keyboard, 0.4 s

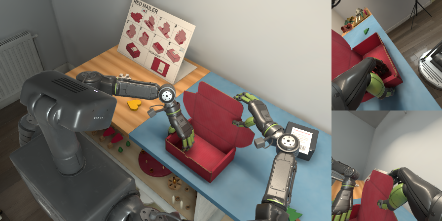R 244 795 773, -58 56 59, -2 -73 68, 64, tips 15 7 124, 21 86 125, 4 86 125, -13 87 122, -28 89 109. L 43 1012 793, -15 99 -4, -73 -8 67, 49, tips 15 -15 124, 21 -78 125, 4 -79 125, -12 -79 121, -28 -81 109. Base. Camera 1893, 0 72 70, 100 0 0

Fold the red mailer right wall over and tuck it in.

R> d4 f1 w4 i1 l1 x1 L> x15 thumb 0 0 1
